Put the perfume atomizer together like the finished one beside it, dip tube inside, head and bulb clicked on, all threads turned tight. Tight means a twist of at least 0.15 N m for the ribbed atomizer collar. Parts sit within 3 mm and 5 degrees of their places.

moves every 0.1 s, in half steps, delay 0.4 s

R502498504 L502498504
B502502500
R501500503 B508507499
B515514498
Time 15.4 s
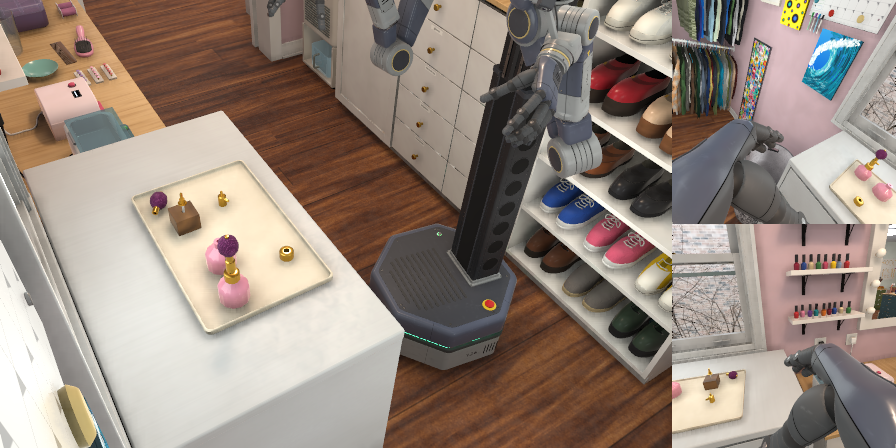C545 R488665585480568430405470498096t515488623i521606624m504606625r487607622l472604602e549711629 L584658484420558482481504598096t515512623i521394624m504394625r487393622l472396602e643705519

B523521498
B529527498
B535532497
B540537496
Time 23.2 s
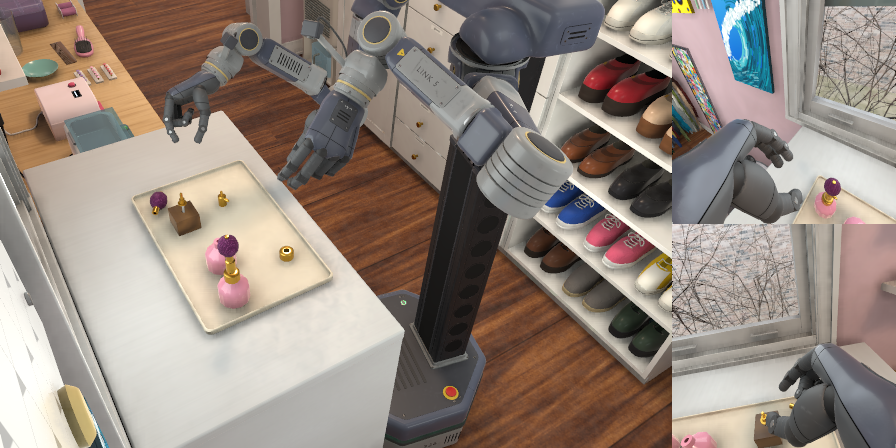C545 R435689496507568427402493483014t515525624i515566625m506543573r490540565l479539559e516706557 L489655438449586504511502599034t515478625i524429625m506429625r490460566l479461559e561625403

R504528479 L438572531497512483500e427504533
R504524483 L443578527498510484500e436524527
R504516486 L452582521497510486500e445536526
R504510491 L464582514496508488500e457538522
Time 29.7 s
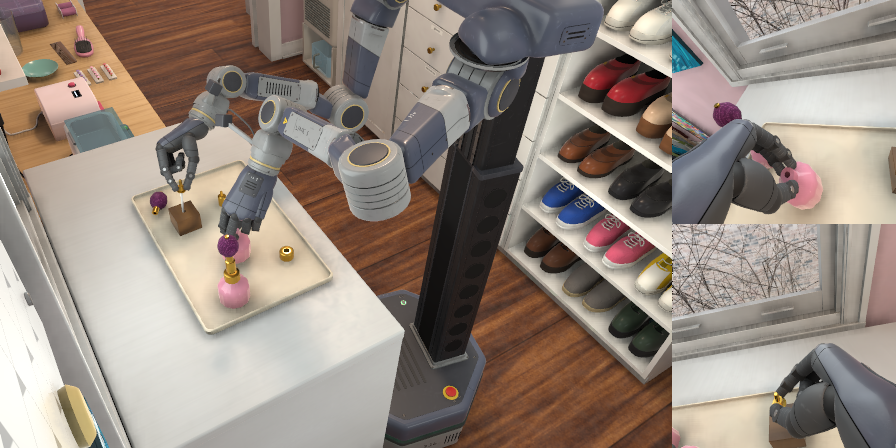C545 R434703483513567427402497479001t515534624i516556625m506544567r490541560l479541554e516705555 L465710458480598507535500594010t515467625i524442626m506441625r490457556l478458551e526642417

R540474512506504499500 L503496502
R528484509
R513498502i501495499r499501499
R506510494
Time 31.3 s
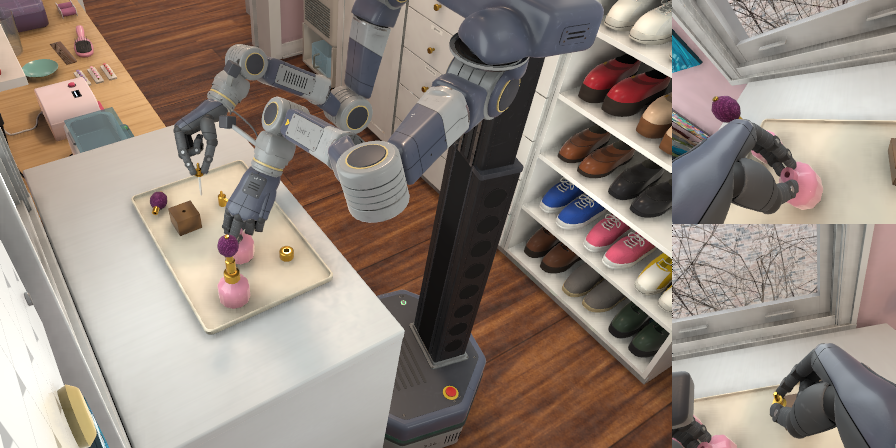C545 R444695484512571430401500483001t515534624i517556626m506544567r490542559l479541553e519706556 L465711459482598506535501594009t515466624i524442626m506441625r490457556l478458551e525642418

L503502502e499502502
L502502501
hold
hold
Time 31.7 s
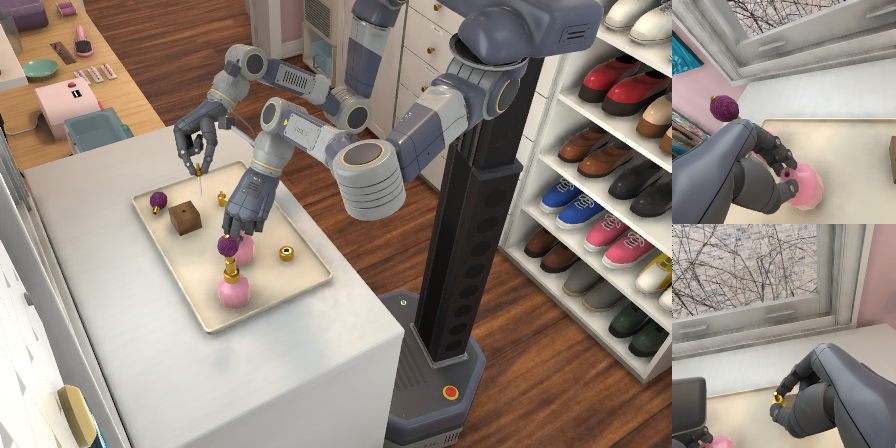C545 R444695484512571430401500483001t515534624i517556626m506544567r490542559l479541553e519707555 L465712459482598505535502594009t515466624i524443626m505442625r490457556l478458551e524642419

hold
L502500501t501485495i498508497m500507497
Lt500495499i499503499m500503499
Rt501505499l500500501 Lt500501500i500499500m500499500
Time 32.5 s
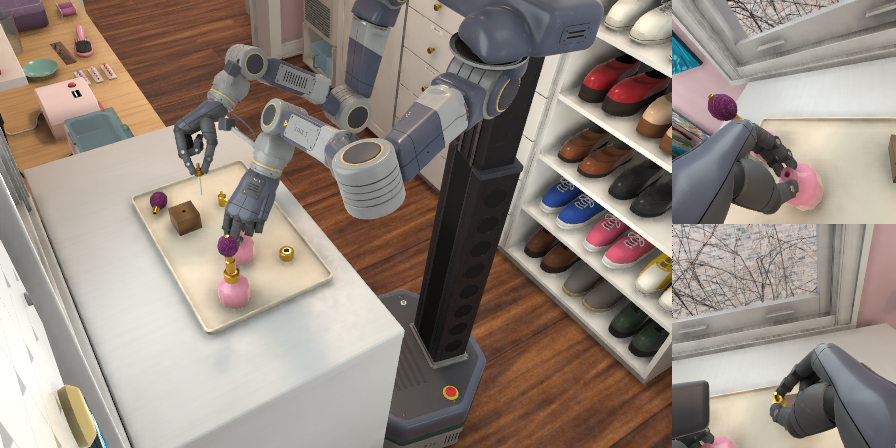C545 R444695484512570430401500483001t515534624i517556626m506544567r490542559l479541553e519706556 L465713459482598505535502594010t515467625i524442626m505442625r490457556l478458551e524642419

L507480500t500508499i500485498m501490500l500501503
L517480497t500506500i499490499r500502507l501502506
L522486493i499498500r500500504l501500503
L527490489i499502501r500500504l500500503
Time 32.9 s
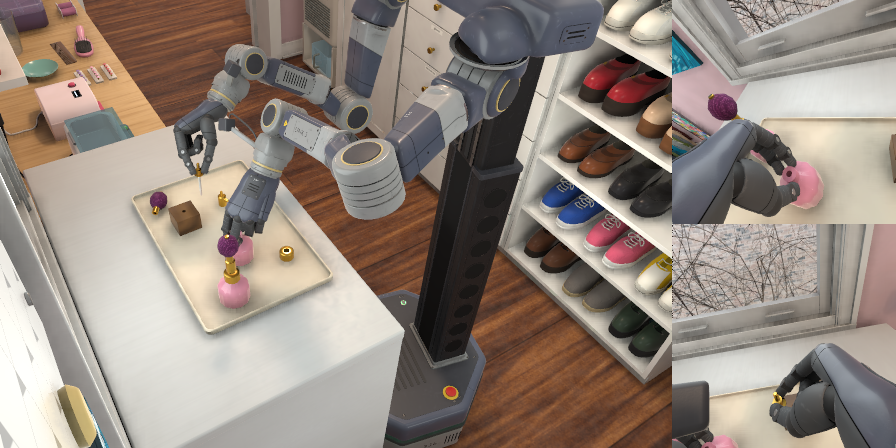C545 R444695484512571430401500483001t515534624i517556626m506544567r490542559l478541554e519706556 L465713459483598505535502594018t515471625i525437626m505437625r490457556l478458551e524642419

R501498503 L528494487r500500502l500500502
R503492507 L527496489i500502500r500500502e521492483
R506488506 L528496490i500501500r500500502e518490488
R514494490 L530496491l501500501e521494487
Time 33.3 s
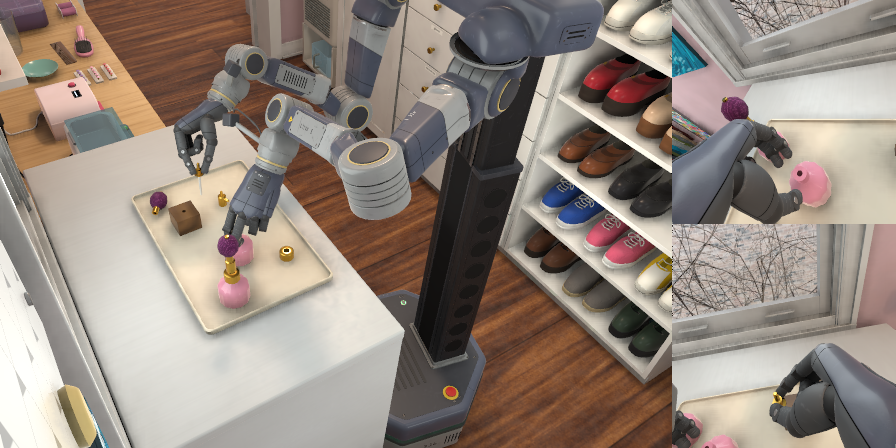C545 R444695484512570430401500483001t515534624i517556626m506544567r490542559l478541554e519706556 L469709457482598505535502594036t515478625i524426625m506428625r490459563l479460557e527640416

R525502466e506498492 L530496491r500501501e521496487
R540506443501494498500 L530498491r500501501e522496486
R552504429501488496500 L533498491l500501501e524498485
R556496429499484497500 L542496487e531492482
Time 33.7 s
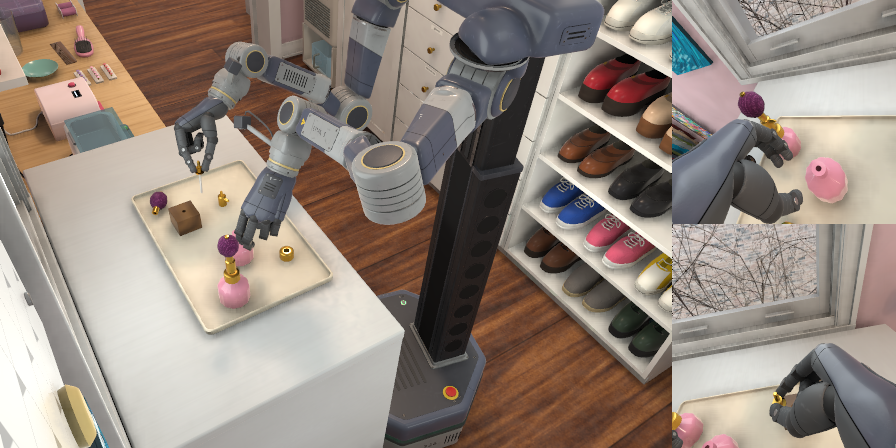C545 R444693485512571430401500483001t515534624i517556626m506544567r490542559l478541554e520706556 L475708454482598505535502594035t515478625i524428625m506428625r490459565l478460558e532639412

R556494437499482497500 L558498485e540490479
R549492451501484496500 L575498485e553488475
R538492465499490497500 L583496483
R525498481500494500500 L577500489
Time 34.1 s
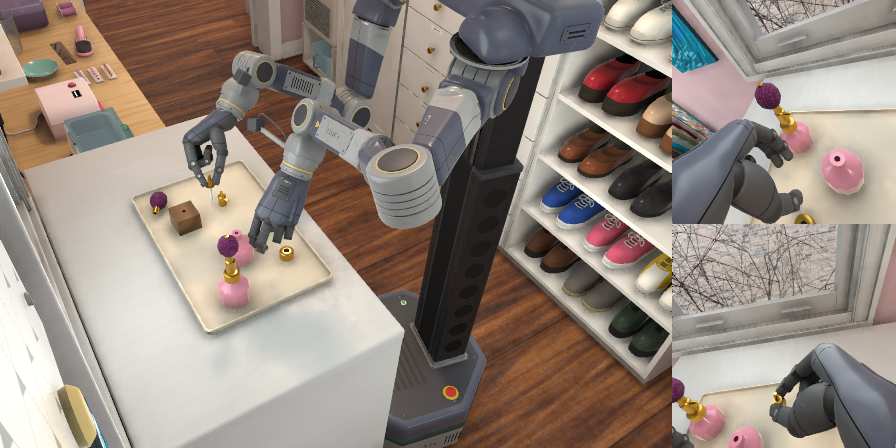C545 R454694471517571431403502477001t515534624i517556626m506544567r490542559l478541554e520705552 L481708452482598505535502594035t515478625i524428626m506428625r490460566l479461559e538638409

R514506493 L562502493
L543506497
L526512501e513496494
R498500503498500499500 L512518503e501504498
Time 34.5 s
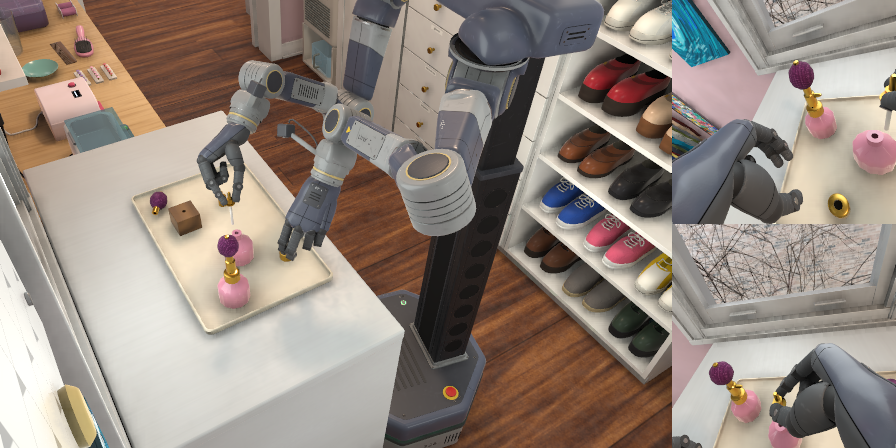C545 R463693461526570433405504467001t515534624i517556626m506544567r490542559l478541554e520704549 L498708447482598505535502594035t515478625i524428626m506428625r490460566l479461560e550636404

Re498500499 L505518503e497510501
L501510503
L501502503
hold
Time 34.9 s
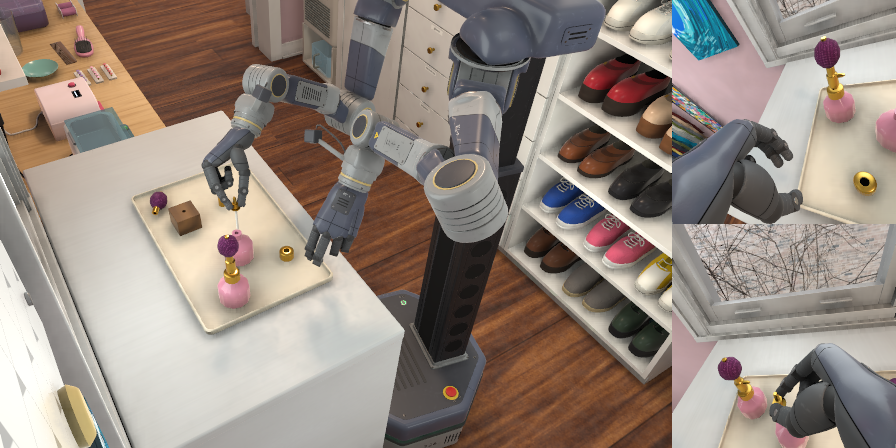C545 R464694460526570434406503467001t515534624i517556626m506544567r490542559l478541554e520705549 L506710446482598505535502594035t515478625i524428626m506428625r490460566l479461560e554636403

hold
hold
hold
hold
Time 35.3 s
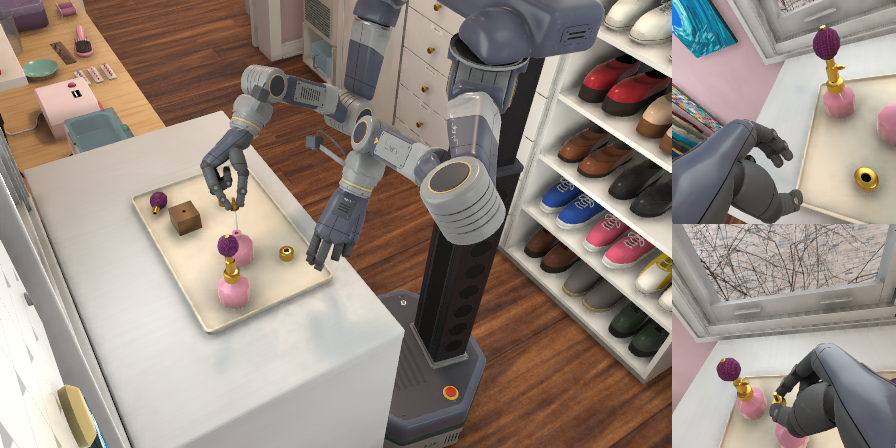C545 R464694460526570434406504467001t515534624i517556626m506544567r490542559l478541554e520704549 L506712446482598505535502594035t515478625i524428626m506428625r490460566l479461560e554637403

L499500502
R501498506t502505498i500495498
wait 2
L502498504
R502500501
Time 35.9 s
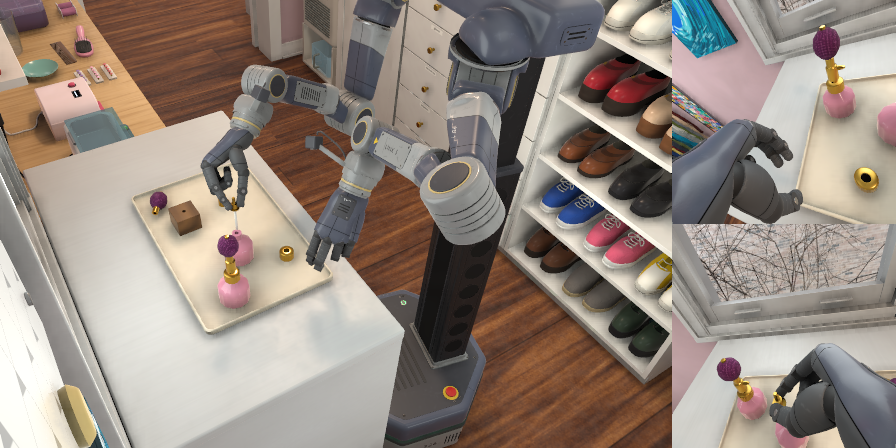C545 R464694460526570434406504467001t515534624i516556626m506544567r490542559l478541554e520705549 L506712446482598505535502594035t515478625i524428626m506428625r490460566l479461560e554637403

R502502501499500504500
R502504501497500508500
R501504503497500508500
R501504503
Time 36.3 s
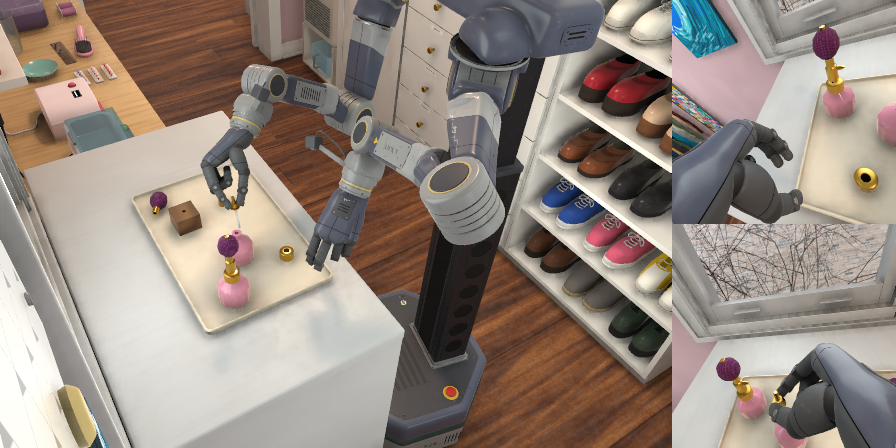C545 R464694460526570434406504467001t516534624i516556626m506544567r490542559l478541554e520705549 L506712446482598505535502594035t515478625i524428626m506428625r490460566l479461560e554637403

R502506504499500502500t500505499
R502512501
R502516501
R502524504
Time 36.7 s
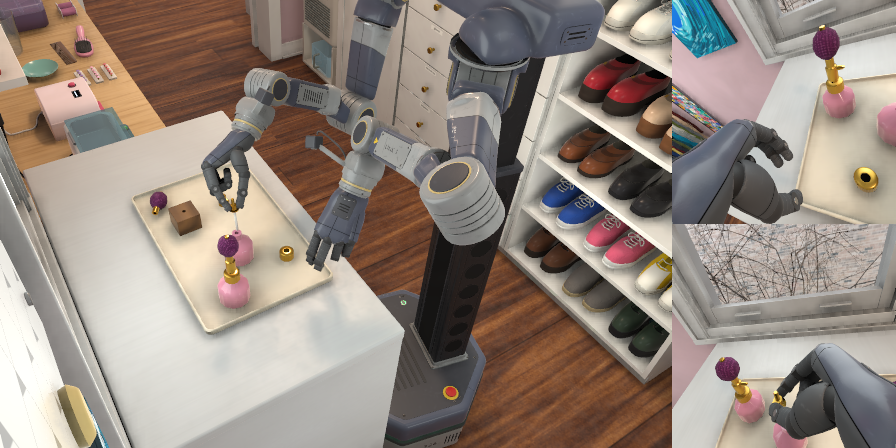C545 R464696460523570433406499467001t516534624i516556626m506544567r490542559l478541554e521705551 L506712446482598505535502594035t515478625i524428626m506428625r490460566l479461560e554637403

R502534504
R501540503
R501542503
R502538504t499506499
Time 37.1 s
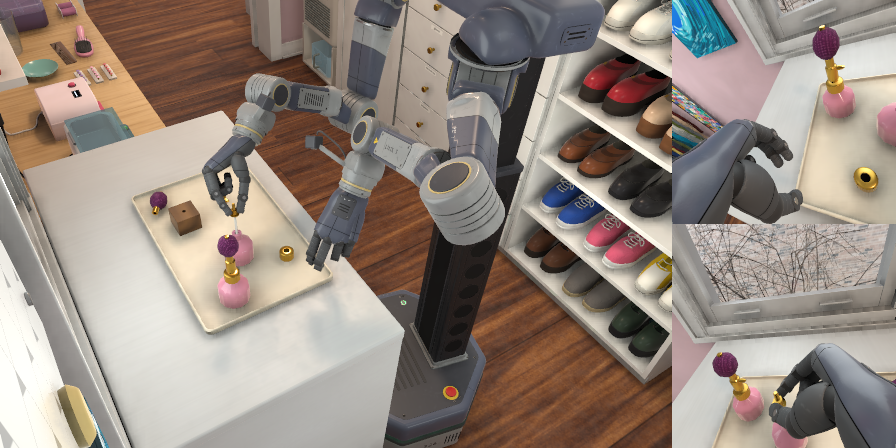C545 R464700460523570433406498467001t516534624i516556626m506544567r490542559l478541554e523706553 L506712446482598505535502594035t515478625i524428626m506428625r490460566l479461560e554637403

R502526504
R501516503
hold
hold
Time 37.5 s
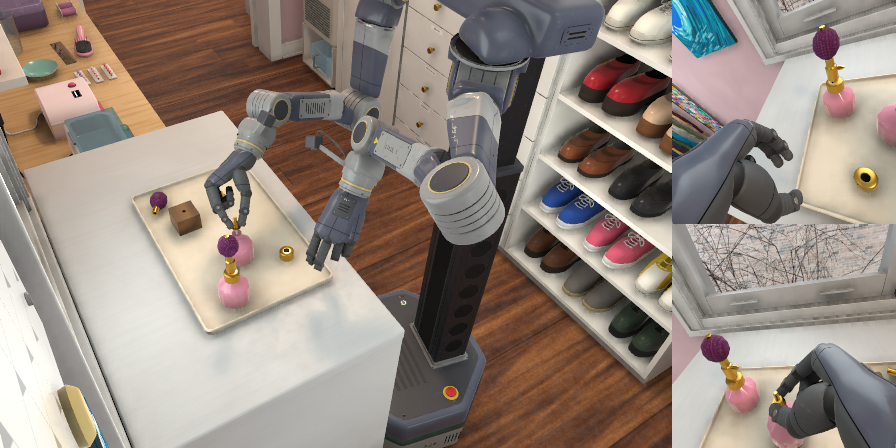C545 R464709460523570433406499467001t516534624i516556626m506544567r490542559l478541554e525708556 L506712446482598505535502594035t515478625i524428626m506428625r490460566l479461560e554637403

hold
Rt500503499i501497500m500500501
Rt499493501i500511502m500497509r500500501
Rt500479502i501523503m499510538r500500502l501499501
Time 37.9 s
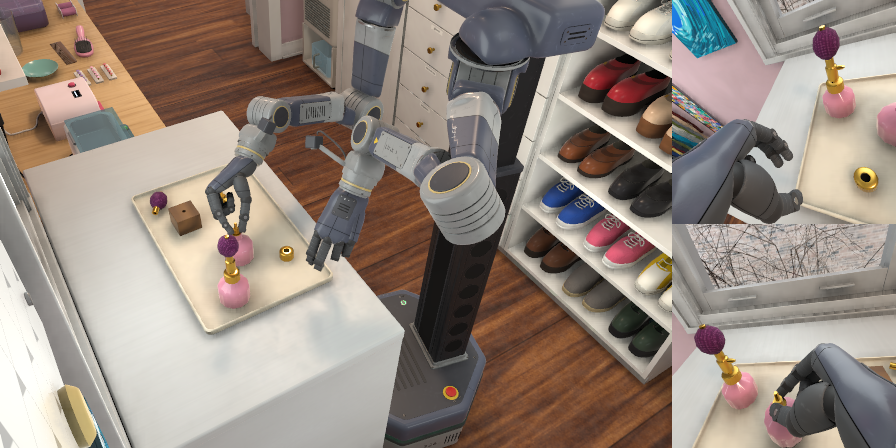C545 R464711460523570432406499467001t515534624i516556626m506544567r490542559l478541554e526708557 L506712446482598505535502594035t515478625i524428626m506428625r490460566l479461560e554637403

Rt499466502i503540500m498538554l500500502
Rt501461498i505533499m499556547r500500502l500500502
Ri504520497m501548521r500500502l500500502
Rt500485496i505513496m502526503r500500502
Rt500494498m501515499r500500502l500500502
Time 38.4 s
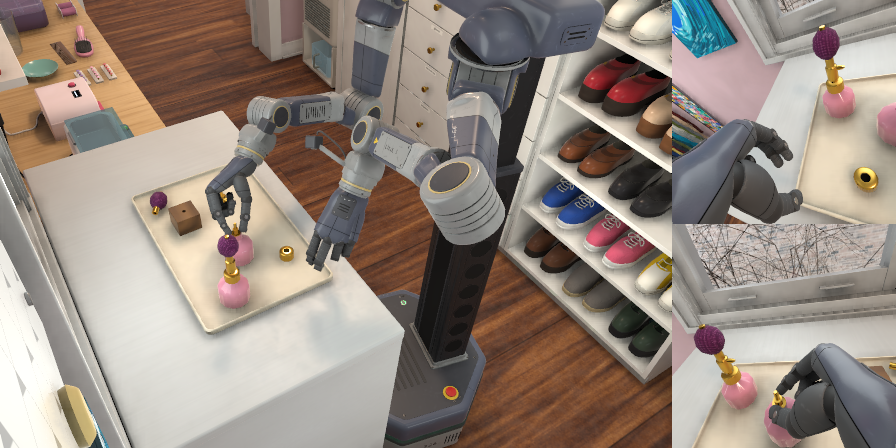C545 R464711460523570433406499467020t515523626i516572629m505544591r490542561l479540555e526708557 L506712446482598505535502594035t515478625i524428626m506428625r490460566l479461560e554637403

Rr500500502
Ri501506498m500506500l500500501
R501496506t500510501i500496499m500489500r500498502l501499502 L499494504500502500500t500503500i500497500m500497500
R501490510i500491500 L498486506
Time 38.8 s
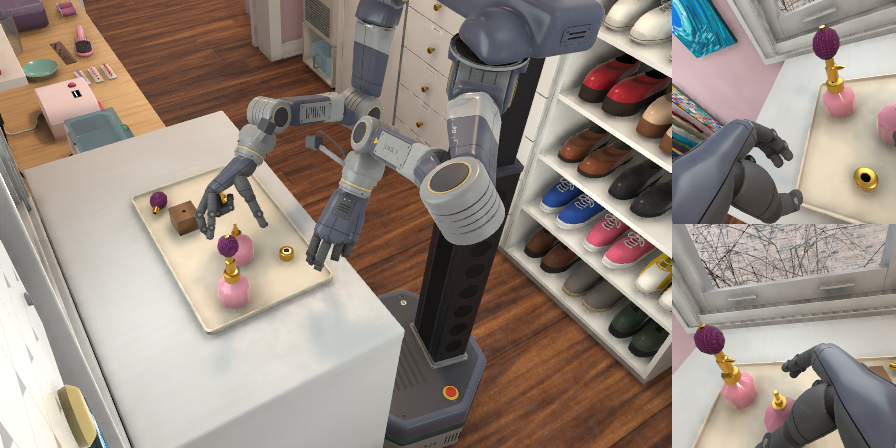C545 R464711460523570433406499467094t515490624i522598626m506598625r490542563l478540557e526708557 L506712446482598505535502594035t515478625i524428626m506428625r490460566l479461560e554637403

R499490512t500509501i500490500m500488500l501499501 L491486511499508497500
R498498511t500507500i501496500 L476498522498518496500
R498512511497498498500t500504501i501500500m500499500 L462512532496532492500
R497526508489496495500t500511501i500497500m500496500r500500499l500500499 L450522539493546488500e447484518
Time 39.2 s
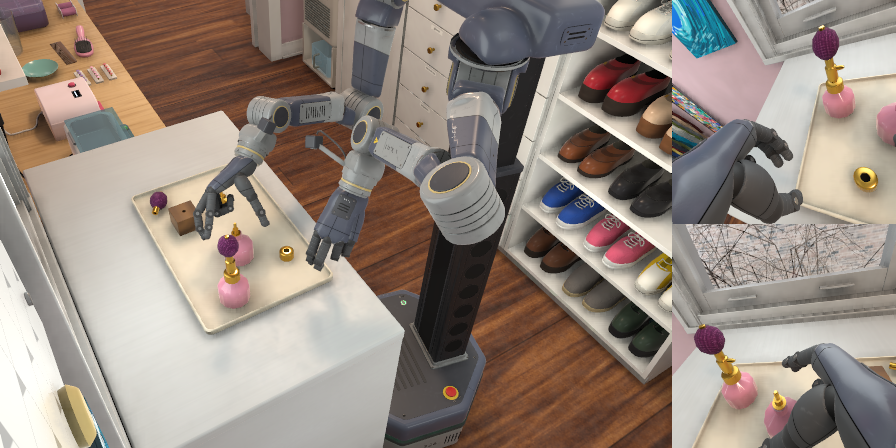C545 R464710460523570433406499467092t515493624i523599626m506600625r490541565l478540559e526708557 L506711447483598505536501593038t515480625i524427626m506427625r490460566l479461560e554637403

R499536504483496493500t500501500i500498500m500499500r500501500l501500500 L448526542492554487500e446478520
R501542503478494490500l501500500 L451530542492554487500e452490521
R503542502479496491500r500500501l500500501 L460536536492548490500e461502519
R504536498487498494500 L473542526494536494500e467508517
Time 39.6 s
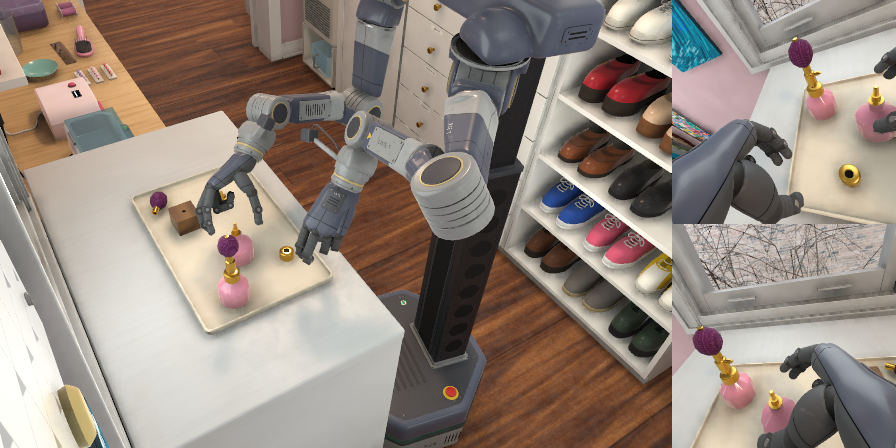C545 R463711462524568431406499466076t515502625i524593626m506592625r490540566l479539560e526709559 L499712451488599505553501585041t515481625i524425626m506425625r490460566l479461560e546635406

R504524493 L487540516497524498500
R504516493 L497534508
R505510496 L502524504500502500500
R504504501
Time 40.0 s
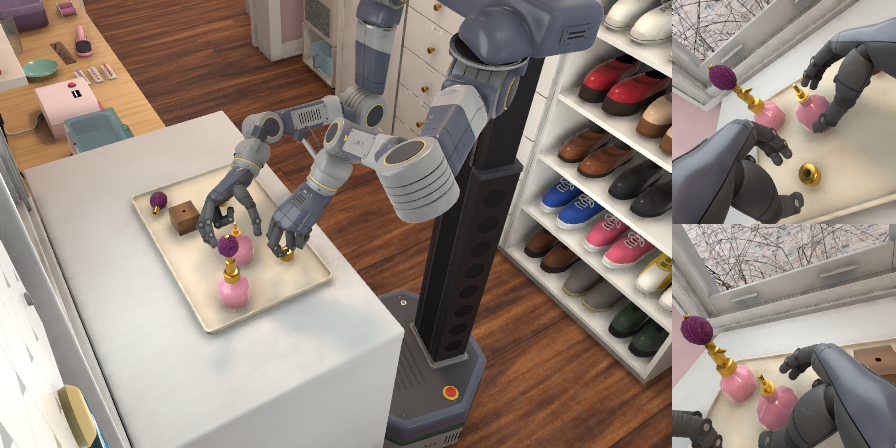C545 R463720461531556423407500463074t515502624i524591626m506591625r490540566l479539560e529710563 L489720459499600501581500559041t515481625i524425626m506425625r490460566l479461560e536634410

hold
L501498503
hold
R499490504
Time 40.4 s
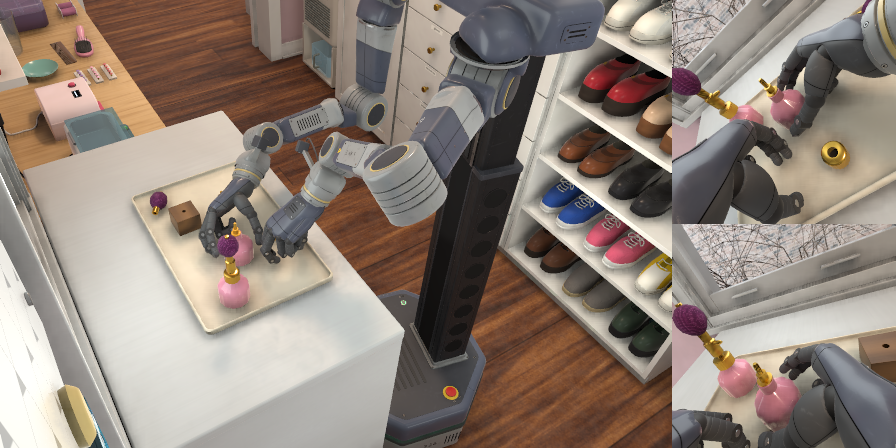C545 R464724460531555423407500462074t515502624i524591626m506591625r490540566l479539560e529709563 L488727460500600500585500553041t515481625i524425626m506425625r490460566l479461560e535638411

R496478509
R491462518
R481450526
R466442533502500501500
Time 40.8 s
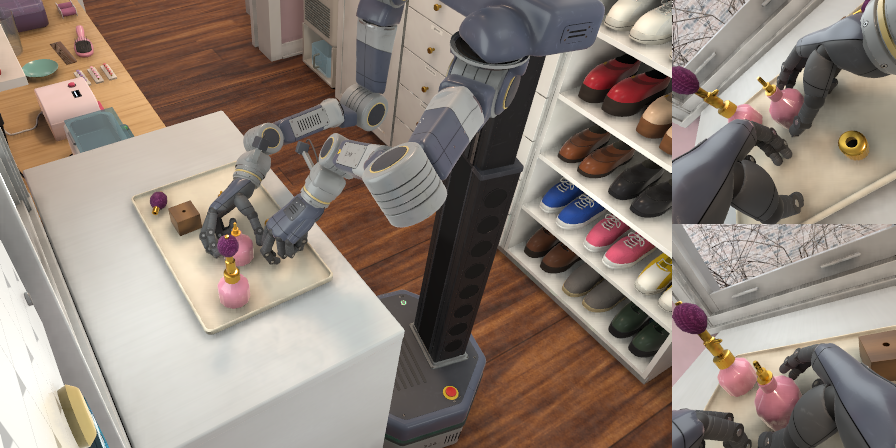C545 R464724460531555423407500462074t515502624i524591626m506591625r490540566l479539560e529709563 L488727461500600500585500553041t515481625i524425626m506425625r490460566l479461560e535638411

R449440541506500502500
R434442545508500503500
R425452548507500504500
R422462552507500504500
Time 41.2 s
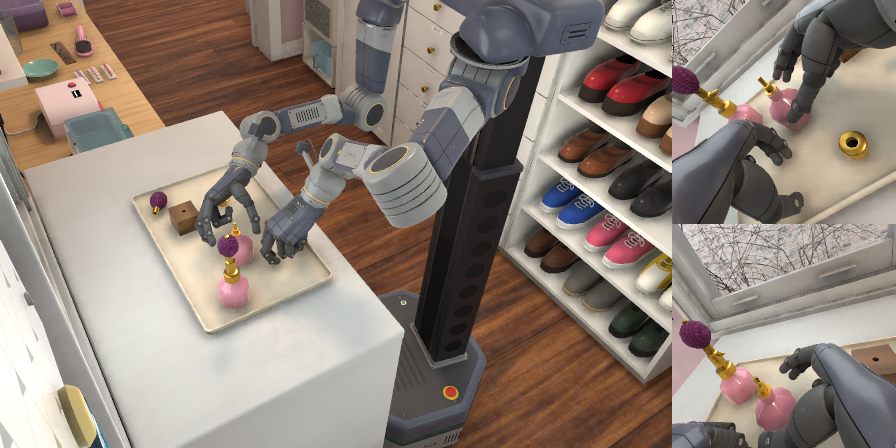C545 R460715464531556423407500463074t515502624i524591626m506591625r490540566l479539560e526709561 L488727461500600500585500553041t515481625i524425626m506425625r490460566l479461560e535638411

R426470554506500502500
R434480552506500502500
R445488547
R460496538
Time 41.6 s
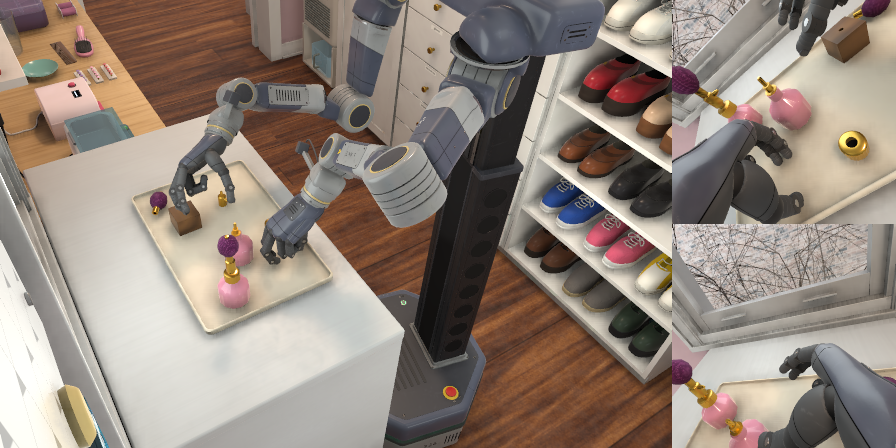C545 R445704474529560426407499463074t515502624i524591626m506591625r490540566l479539560e516705556 L488727460500600500585500553041t515481625i524425626m506425625r490460566l479461560e535638411

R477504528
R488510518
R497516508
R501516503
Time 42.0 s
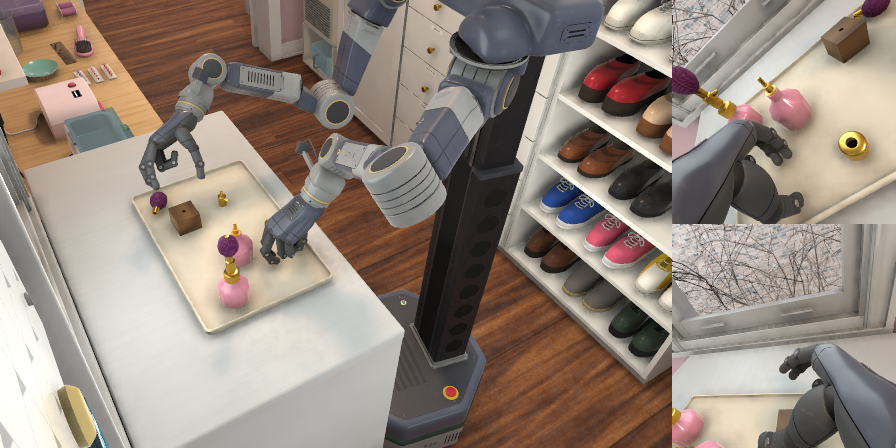C545 R431700485529563428407500463074t515502624i524591626m506591625r490540566l479539560e507701555 L488727461500600500585500553041t515481625i524425626m506425625r490460566l479461560e535638411

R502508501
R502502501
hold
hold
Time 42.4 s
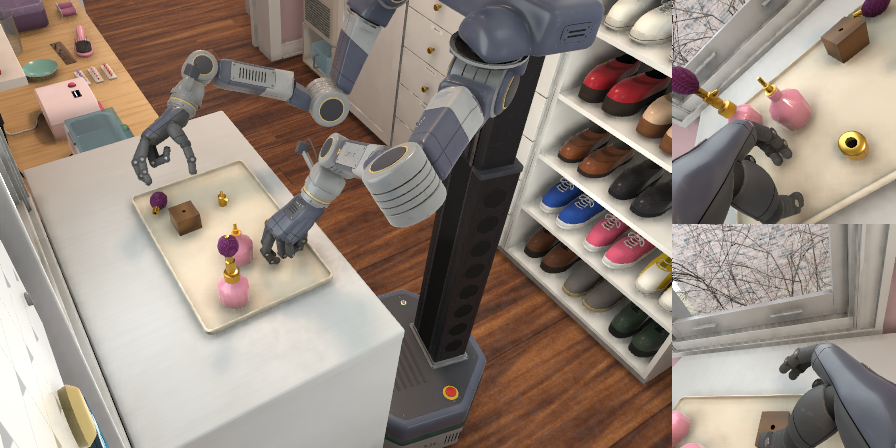C545 R428703488529563428407500462074t515502624i524591626m506591625r490540566l479539560e507701556 L488727461500600500585500553041t515481625i524425626m506425625r490460566l479461560e535638411

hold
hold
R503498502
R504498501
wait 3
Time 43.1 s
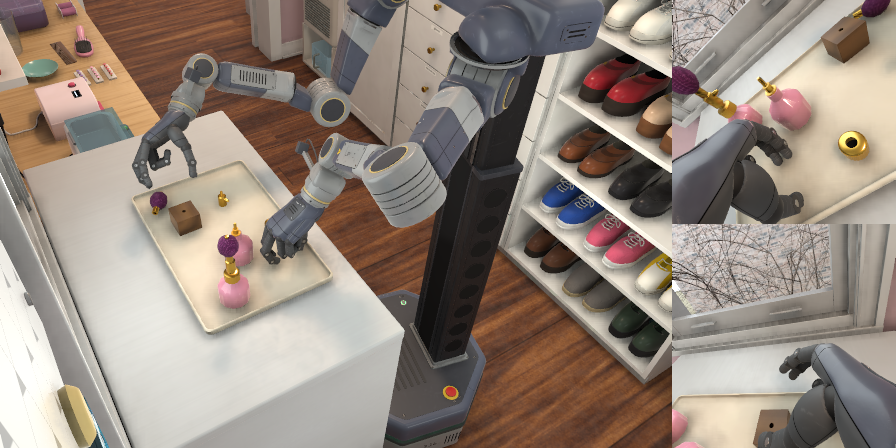C545 R428704488529563428407500463074t515502624i524591626m506591625r490540566l479539560e507702556 L488727461500600500585500553041t515481625i524425626m506425625r490460566l479461560e535638411

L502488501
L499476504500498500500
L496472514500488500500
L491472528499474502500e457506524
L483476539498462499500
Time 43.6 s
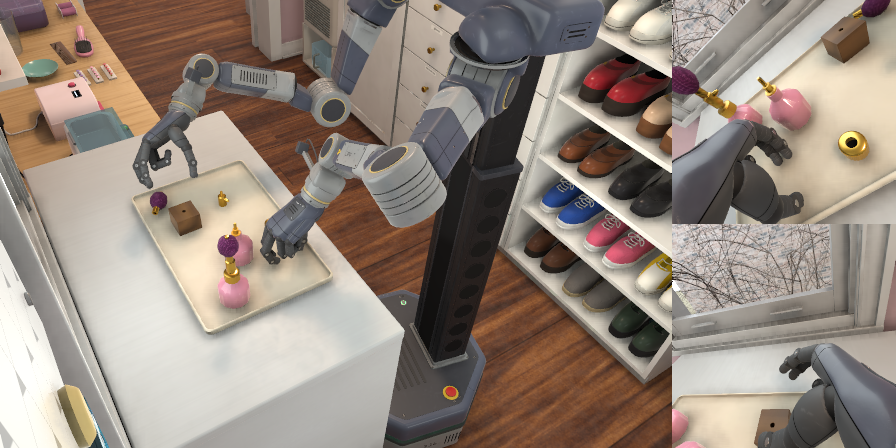C545 R429704487529563428407500463074t515502624i524591626m506591625r490540566l479539560e507702556 L488727461500600500585500553041t515481625i524425626m506425625r490460566l479461560e535637410

L478482548498454499500
L477492552500450500500
L477500552500450500500e437548569
L482508546500456500500e448536564
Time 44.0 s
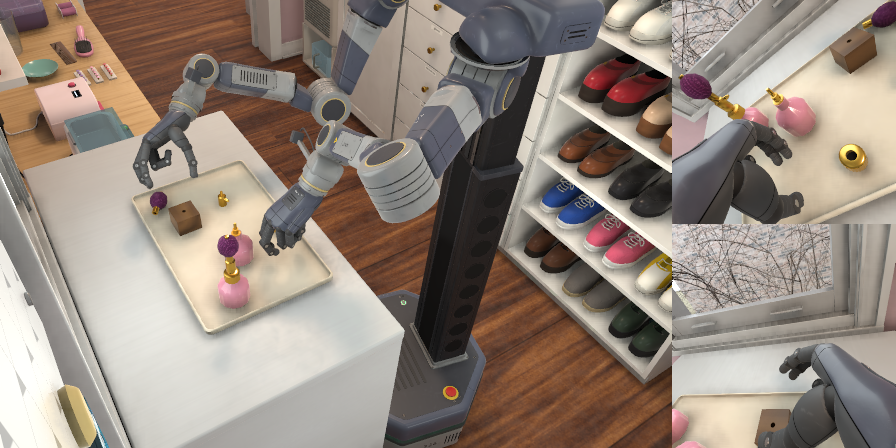C545 R429704487529563428407500463074t515502624i524591626m506591625r490540566l479539560e507702556 L486721464499600500577500564041t515481625i524425626m506425625r490460566l479461560e528639416

L485516538500464500500
L490522527500474500500
L494526516500484500500
L499524504499492502500
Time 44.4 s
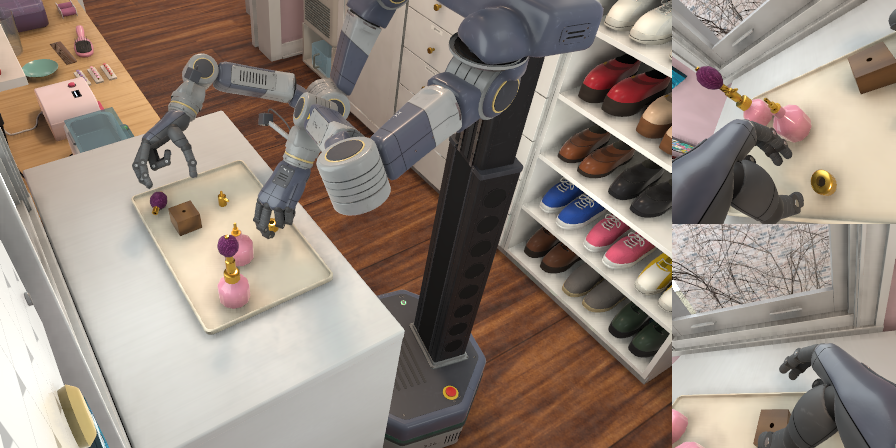C545 R428704488529563428407500463074t515502624i524591626m506591625r490540566l479539560e507702556 L481720475500600500548500588041t515481625i524425626m506425625r490460566l479461560e514648430

L502520501
L503510499500500500500
hold
hold
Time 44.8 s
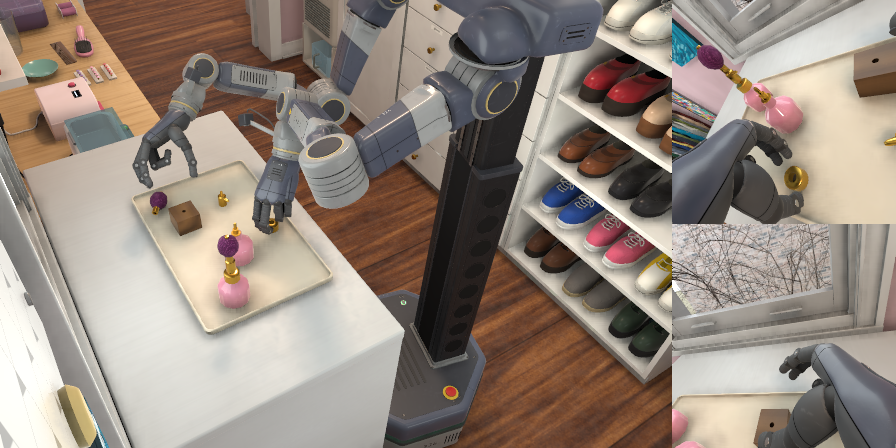C545 R429704488529563428407500463074t515502624i524591626m506591625r490540566l479539560e507702556 L479725480500600500531500595041t515481625i524425626m506425625r490460566l479461560e511655436

hold
L502500501
hold
Le511526498
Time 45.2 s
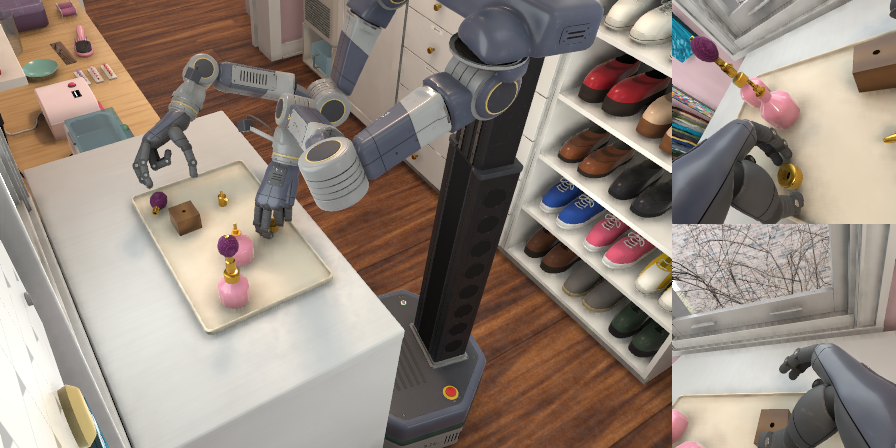C545 R429704488529563428407500463074t515502624i524591626m506591625r490540566l479539560e507702556 L479727480500600500531500595041t515481625i524425626m506425625r490460566l479461560e511655436

L502498501e523552494
Le528562497
Le531564504
R502498501 Le533562505
L502500501e532558509
Le522538510
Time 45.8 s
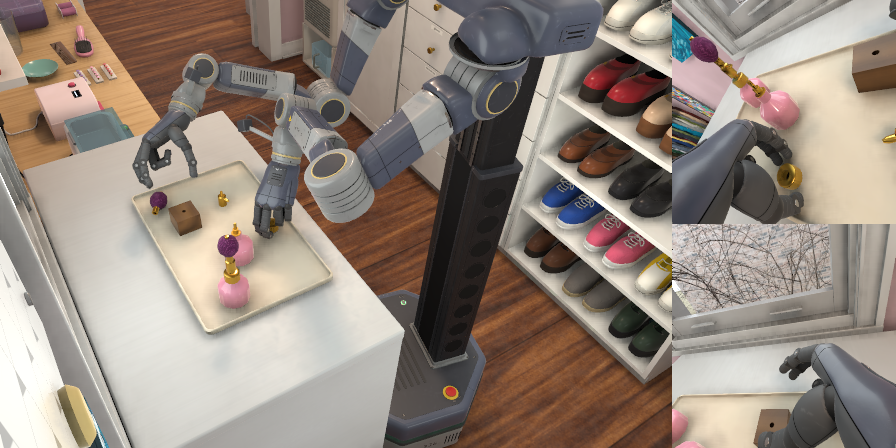C545 R429704488529563428407500463074t515502624i524591626m506591625r490540566l479539560e507702556 L479727480500600500531500595041t515481625i524425626m506425625r490460566l479461560e515665436

hold
hold
hold
hold
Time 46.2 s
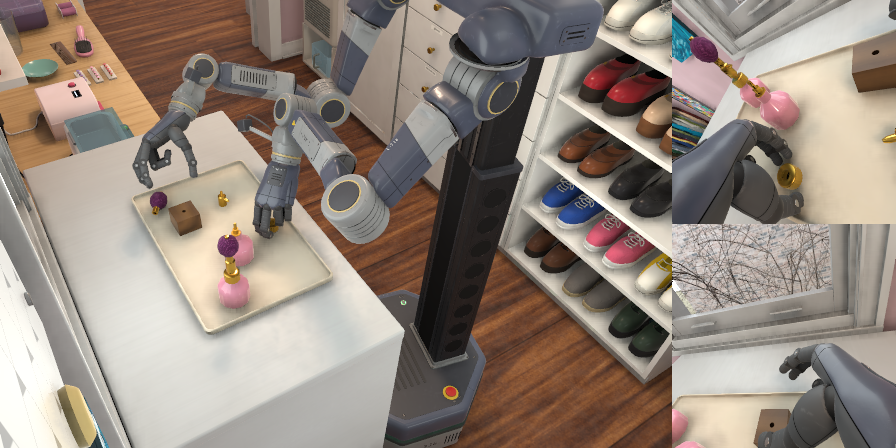C545 R428704488529563428407500463074t515502624i524591626m506591625r490540566l479539560e507702556 L479727480500600500531500595041t515481625i524425626m506425625r490460566l479461560e522676437

Lt500493500i500506500m500505500
hold
Li500506500m500505500
Lt500495500i500506500m500505500
L503498499t500495500i500506500m500505500
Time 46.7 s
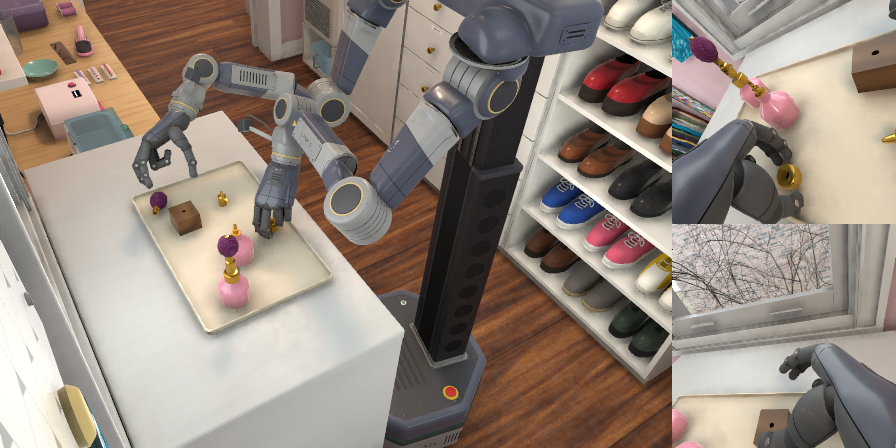C545 R428704488529563428407500463074t515502624i524591626m506591625r490540566l479539560e507702556 L479727480500600500531500595039t515480625i524426626m506426625r490460566l479461560e522676437

Lt500495500i500506500m500505500
Lt500499500i500502500m500501500
L503496499t500491497i499504498m500503498r500500499l500500499
L503482499t501483495i498507497m500506497r500500497l501500497
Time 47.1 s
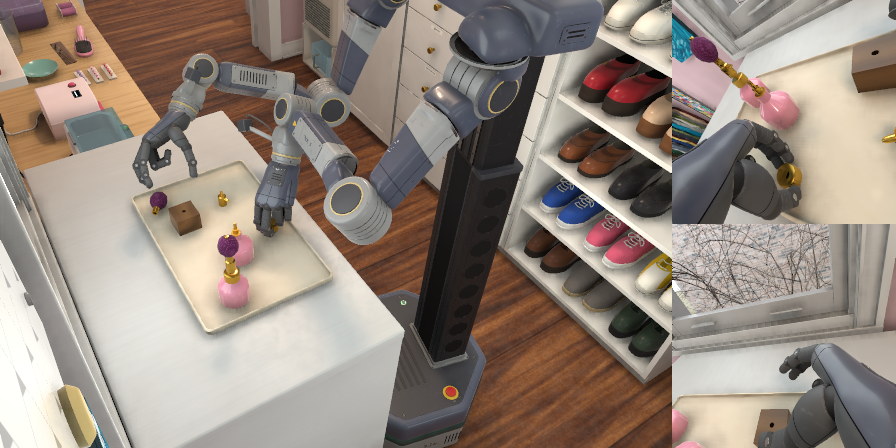C545 R428704488529563428407500463074t515502624i524591626m506591625r490540566l479539560e507702556 L479727480500600500531500595025t515473625i524434626m506433626r490460566l479461560e522676437

L499464497t502478493i498510497m500509496e481464489
L491442492r500500497l501499497e467432481
L483424482500502500500t502481494m500510497r500500497l501499497e469412470
L470420466500504500500r500500497e478396464
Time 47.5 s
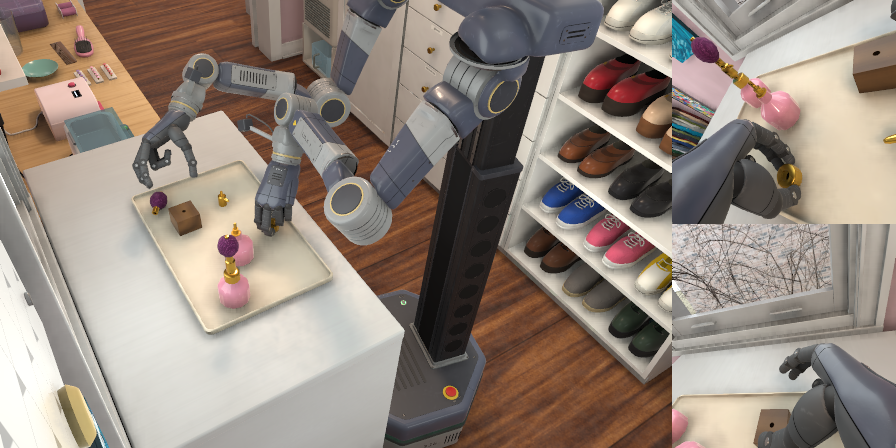C545 R428704488529563428407500463074t515502624i524591626m506591625r490540566l479539560e507702556 L479725480500600500531500595022t515472624i524435625m506434625r490460565l479461559e522676437

L460424452500504500500r500500497l500500498e490386460
L459436442500504500500m499510496r500500497l500500498e503386463
L463454440500504500500e512398467
Re497498493 L471474447t503481494r500499497l500499498e518438476
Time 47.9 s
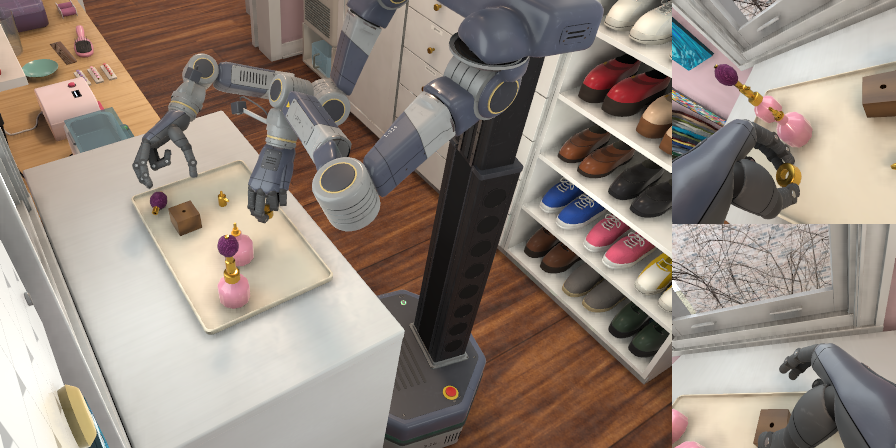C545 R428704488529563428407500463074t515502624i524591626m506591625r490540566l479539560e507702556 L474710475500600500532500595021t515471624i524436626m507434625r490460561l479460555e516657431

L481490456e518476481
L492504473500502500500e513498487
L499514487e506510494
L501510498t502481494r499499499l500499499
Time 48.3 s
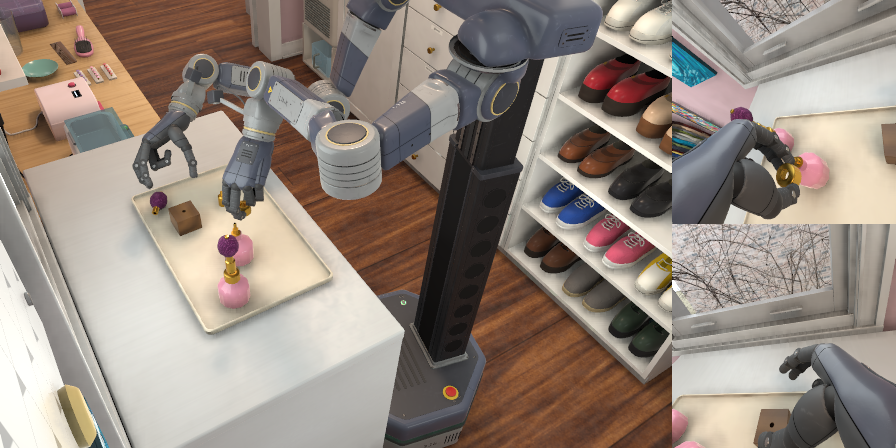C545 R428704488529563428407500463074t515502624i524591626m506591625r490540566l479539560e507703555 L466700463500600500535500594021t515471624i524436626m506434625r490460558l479460553e518637424

hold
hold
Lr500498499
L502498501
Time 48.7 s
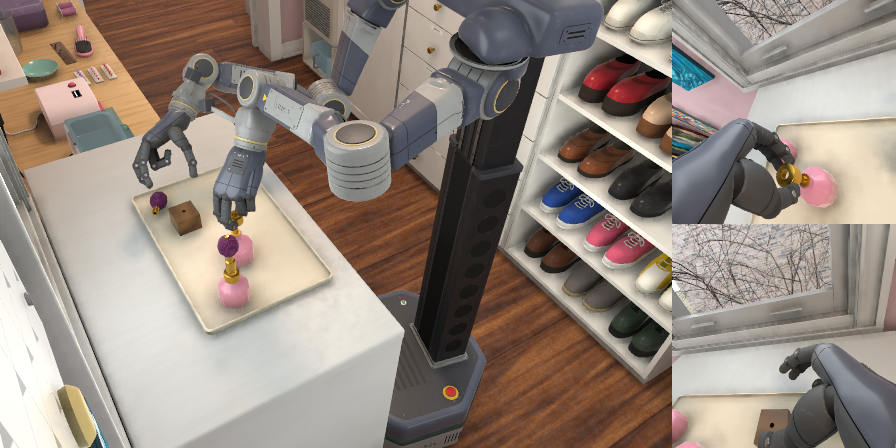C545 R428704488529563428407500463074t515502624i524591626m506591625r490540566l479539560e507702555 L464702459500600500535500594021t516471624i524436626m506434625r490459557l479459552e520637422

hold
R502494504
R503484507
R511478509
R531478511
R553488507498498499500
